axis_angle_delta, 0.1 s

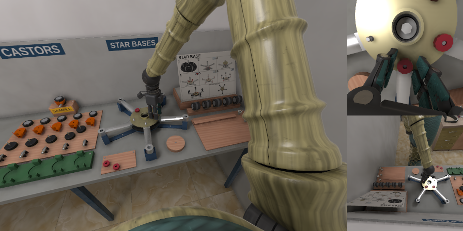R 730 -187 95, 0 0 -100, 75 -67 0, 40. Base. Head -24 42. Camera 127 -34 624, 68 -30 -66, -40 -91 0

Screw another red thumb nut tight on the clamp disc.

position: 0.0 0.0 0.1; rotation: -0.20 0.19 0.96 0.2; gripper: 4.0
base: 0.0 0.0 0.0
head: 0.1 0.0
